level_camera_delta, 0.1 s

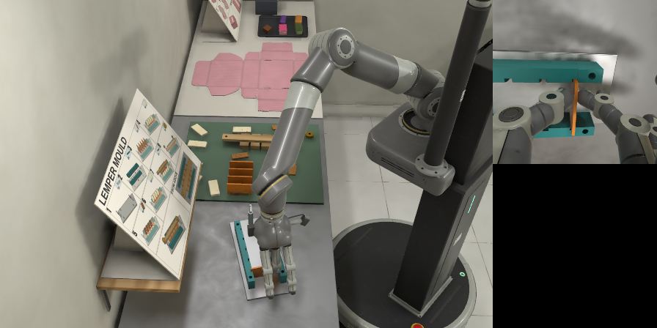R 50 1204 900, 2 99 -11, 20 -11 -97, 1, tips 0 -13 176, 30 100 173, 0 12 179, -30 101 174. Base. Camera 1269, -1 68 74, 100 2 0

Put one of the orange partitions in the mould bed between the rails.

R500495501500500500506t500496500i500500500m500504500r500500500 B500500500
